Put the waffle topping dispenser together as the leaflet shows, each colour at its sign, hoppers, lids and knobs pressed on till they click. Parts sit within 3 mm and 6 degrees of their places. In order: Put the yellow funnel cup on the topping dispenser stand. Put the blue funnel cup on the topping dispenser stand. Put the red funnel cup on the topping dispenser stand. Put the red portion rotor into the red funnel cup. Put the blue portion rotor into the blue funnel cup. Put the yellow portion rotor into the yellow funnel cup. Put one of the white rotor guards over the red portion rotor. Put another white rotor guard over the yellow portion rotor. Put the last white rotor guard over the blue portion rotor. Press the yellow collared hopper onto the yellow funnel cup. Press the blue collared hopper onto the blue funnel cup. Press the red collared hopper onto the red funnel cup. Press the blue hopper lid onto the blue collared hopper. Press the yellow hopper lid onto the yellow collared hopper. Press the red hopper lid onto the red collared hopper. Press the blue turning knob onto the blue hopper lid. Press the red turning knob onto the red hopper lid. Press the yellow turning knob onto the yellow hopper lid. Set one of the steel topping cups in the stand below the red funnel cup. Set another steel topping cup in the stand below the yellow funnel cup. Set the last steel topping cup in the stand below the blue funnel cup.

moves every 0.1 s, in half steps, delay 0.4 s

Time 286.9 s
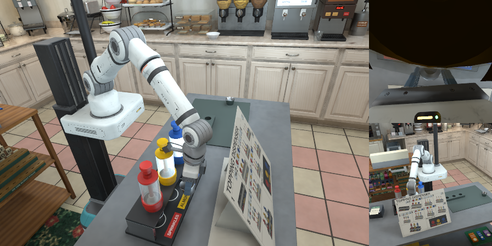C532 R494654390482598503515499599053e452544444

R488530498503506520500
R487528500502506517500
R486522501502502510500
R489518503
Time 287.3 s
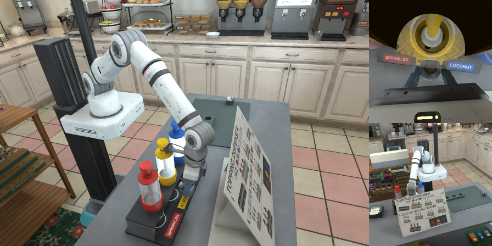C532 R493655390478597504516500599053e453547443

R492510502
hold
hold
hold
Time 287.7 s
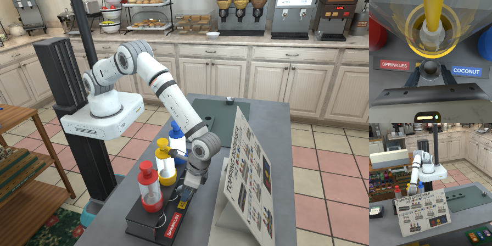C532 R491661390467594507519500598053e457554441

hold
R497504501500500500513
hold
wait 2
R507498499499500497500
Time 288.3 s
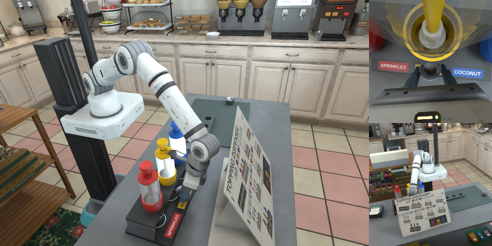C532 R490662390467594507519500598053e456554441

R521498495498500492500
R532498492499500486500
R536498492498500483500
R536498492496500482500
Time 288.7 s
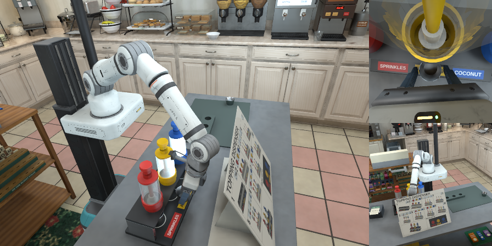C532 R490662390467594507519500598066e456554441

R532498495497500485500
R522498496497500489500
R511500497
hold
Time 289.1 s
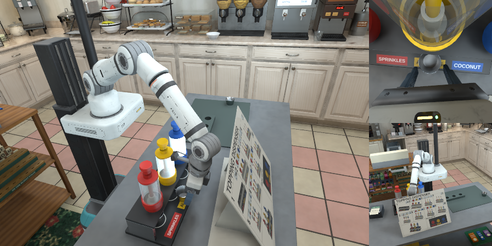C532 R495662389475597505519500598066e456554441

hold
hold
hold
R496500498505506498460
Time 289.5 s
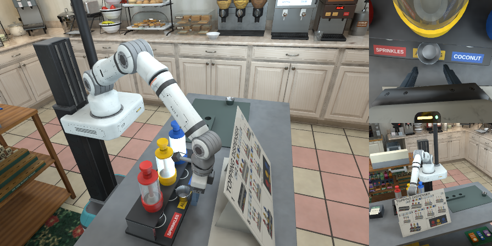C532 R500662388483598503519500598066e456553441

R495500497508512498460
R496502498505510498460
R499500502503504499460
R497500501505508498500
R492500498511516497500
